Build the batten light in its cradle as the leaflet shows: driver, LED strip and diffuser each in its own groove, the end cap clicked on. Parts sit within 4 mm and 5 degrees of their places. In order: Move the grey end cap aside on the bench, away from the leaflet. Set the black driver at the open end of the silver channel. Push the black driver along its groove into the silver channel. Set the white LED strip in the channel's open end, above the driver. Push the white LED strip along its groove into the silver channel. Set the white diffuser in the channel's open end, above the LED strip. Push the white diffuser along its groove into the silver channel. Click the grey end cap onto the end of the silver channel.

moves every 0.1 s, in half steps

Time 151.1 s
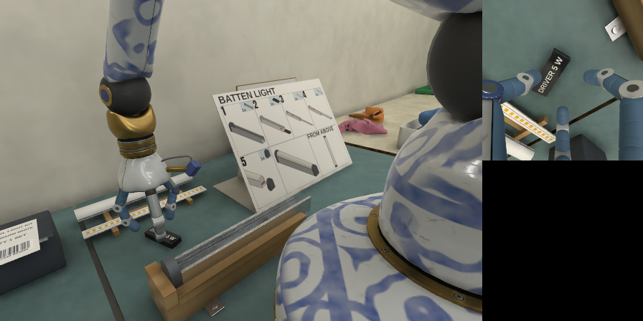C523 R456574355500600500449500414059t500462647i532519646m467519646e495444330

R511542512501502502500
R505542505
R501532502
R500516500
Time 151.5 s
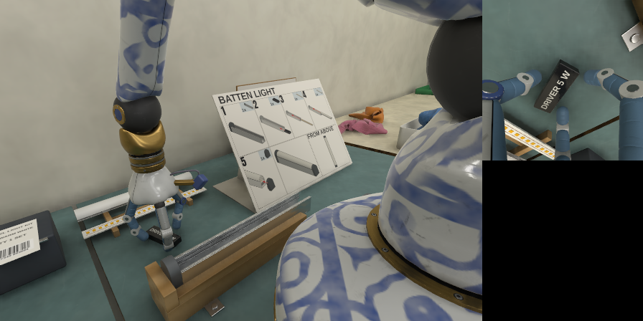C523 R457582356499600500448500414059t500462647i532519646m467519646e492449333

hold
hold
hold
R498498501499500498500
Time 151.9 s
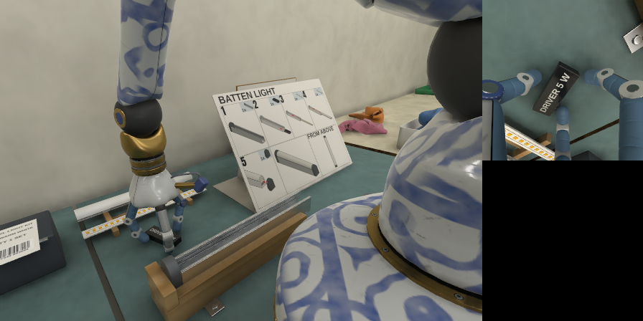C523 R457582356499600500448500414059t500462647i532519646m467519646e492449333

Rt500503500i498499500m502499500
R500498500t500508500i493496500m507496500
Rt500512500i490494500m510494500
Rt500512500i490494500m510494500
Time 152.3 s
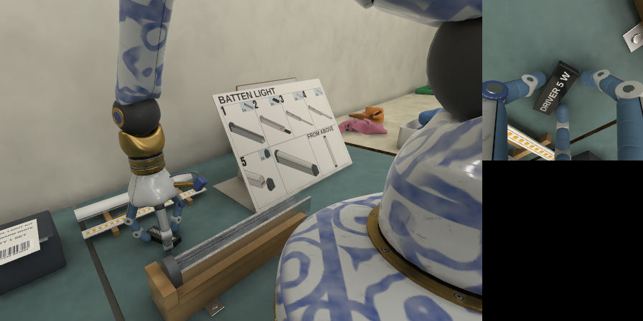C523 R457582356500600500448500414045t500470647i527515646m473516647e492449333

Rt500502500i498499500m502499500
Rt500503498i496498498m504497498
R500498500t500506497i494495497m506495497
R500492500
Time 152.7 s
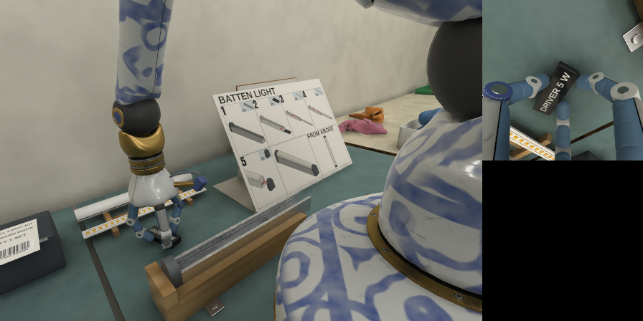C523 R457582356500600500448500414036t500473646i522514646m478514646e492449333

R500482500t500508498
R502468499
R502458499i498495499m503495499
R500460500
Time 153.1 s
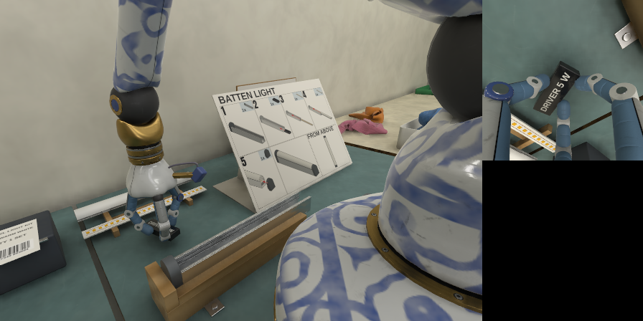C523 R457576356500600500448500414034t500474647i520513645m479513645e495445331

R499470502t500507498i495496498m505496498
R500484500
R500492500
R500498500
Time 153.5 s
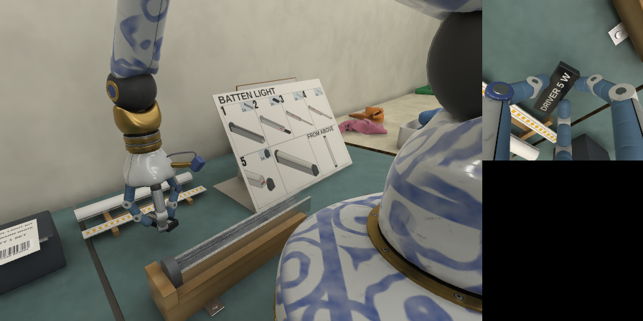C523 R457572356500600500448500414032t500474647i519514645m482513645e497443330

hold
Rt500508497i496495498m503496498
hold
R504498501500504500500
